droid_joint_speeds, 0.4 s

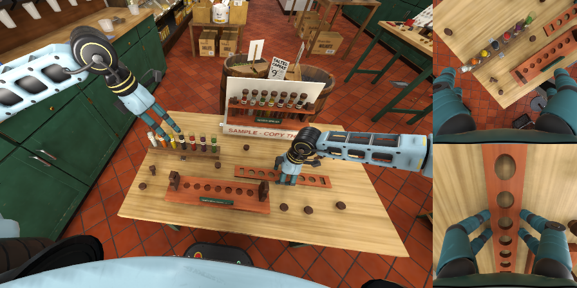R joints 97 48 -125 106 -94 60 58, 437 -219 15, 0 0 -100, -100 1 0, 44, tips 19 -30 131, 19 31 131, -19 31 131, -19 -30 131. L joints 98 69 -83 117 -80 87 -76, 442 230 252, 15 -20 -97, -59 -80 8, 112, tips 19 82 121, 19 -82 121, -19 -82 121, -19 81 121. Torso joints 694. Base. Head 7 52. Camera 128 9 586, 60 7 -79, 12 -99 0

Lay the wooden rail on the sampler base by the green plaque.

[0.28, 0.07, 0.14, 0.24, 0.19, 0.30, 0.08, 0.74, 0.000, 0.000, 0.000, 0.000, 0.000, 0.000, 0.000, 0.000, 0.000, 0.000, 0.000, 0.000, 0.00, 0.01, 0.00, 0.01, 0.00, -0.01, 0.00, 0.00, 0.000, 0.000, 0.000, 0.000, 0.000, 0.000, 0.000, 0.000, 0.000, 0.000, 0.000, 0.000, 0.002, 0.000, 0.000, 0.000, 0.00, 0.00]
